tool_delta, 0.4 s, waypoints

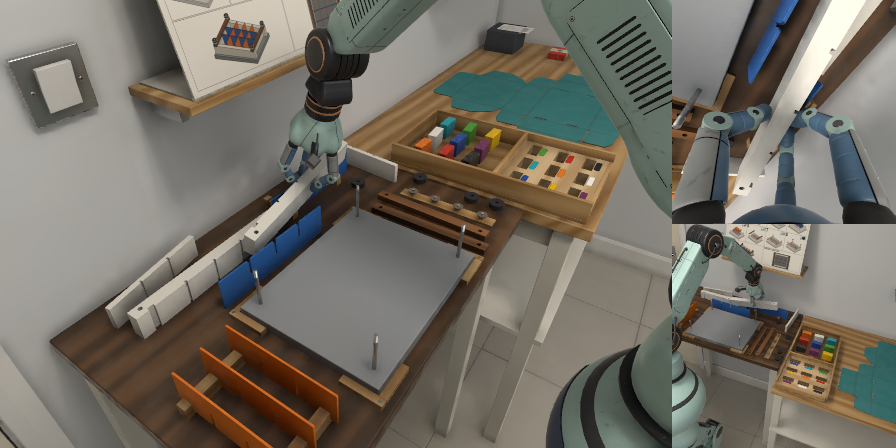R -67 458 732, -26 95 15, -81 -30 50, 17, tips 0 -24 146, 10 9 142, -9 9 142. Base. Camera 554, -1 61 79, 100 2 0

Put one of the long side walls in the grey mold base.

R512478444505500501485t500518492i497490496m501489497 B500500500
